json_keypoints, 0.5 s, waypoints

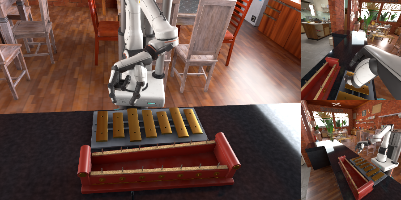R 526 -30 206, 53 -9 -84, 7 -99 15, 26, tips 22 33 176, 22 99 178, 9 62 106, -14 57 94, -31 56 85. Base. Camera 1158 18 711, -78 7 -62, 2 100 8
{"arm": {"points": [462.2, -18.5, 306.8, 524.6, -6.9, 202.5, 527.6, -52.1, 209.4], "thumb": [21.5, 33.1, 176.5], "index": [21.8, 98.6, 177.6], "middle": [8.8, 61.8, 105.6], "ring": [-14.0, 57.3, 93.9], "little": [-30.5, 55.5, 84.8]}, "base": [0.0, 0.0, 0.000]}

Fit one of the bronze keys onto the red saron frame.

{"arm": {"points": [426.0, 4.1, 189.6, 462.7, 32.0, 76.4, 468.6, -14.0, 76.5], "thumb": [21.5, 32.2, 176.7], "index": [21.4, 99.5, 177.6], "middle": [8.7, 61.9, 105.9], "ring": [-14.3, 57.4, 94.0], "little": [-30.3, 55.6, 85.2]}, "base": [0.1, 0.0, 0.000]}
